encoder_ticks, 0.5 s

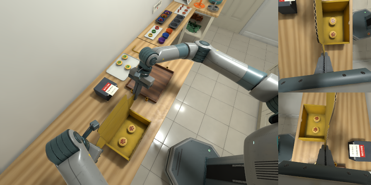R joints 82 34 -71 85 -89 83 -24, 715 -133 158, 11 37 -92, 96 -29 0, 2. L joints 87 20 -66 54 -101 104 -63, 781 187 177, -1 -10 -99, -99 11 0, 2. Torso joints 699. Base. Camera 595 195 810, 14 -49 -86, -94 -34 4
2983,2439,1240,3019,1038,2988,1780,2,3034,2274,1293,2668,900,3226,1327,2,699,0,0,2048

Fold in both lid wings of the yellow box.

2992,2444,1201,3225,848,2991,2406,3,3008,2337,1297,2852,903,3212,1861,3,700,0,0,2048
